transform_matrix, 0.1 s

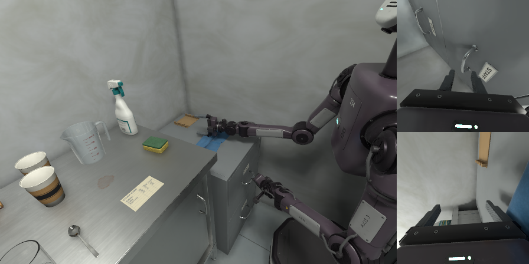R 771 -261 803, 100 3 -1, -1 0 -100, 110. L 390 -134 565, 44 -68 -58, 69 -15 71, 40. Base. Camera 329 652 1401, 37 -76 -54, -92 -38 -9
right matrix: 0.030 -0.006 1.000 0.771 -1.000 0.000 0.030 -0.261 0.000 -1.000 -0.006 0.803; gripper: 0.110
left matrix: 0.571 0.691 0.444 0.390 0.716 -0.153 -0.682 -0.134 -0.403 0.707 -0.581 0.565; gripper: 0.040
base: 0.000 0.000 0.000

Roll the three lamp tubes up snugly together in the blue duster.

right matrix: 0.029 -0.007 1.000 0.768 -1.000 0.000 0.029 -0.261 0.000 -1.000 -0.007 0.798
left matrix: 0.571 0.690 0.444 0.389 0.715 -0.153 -0.682 -0.134 -0.403 0.707 -0.581 0.565
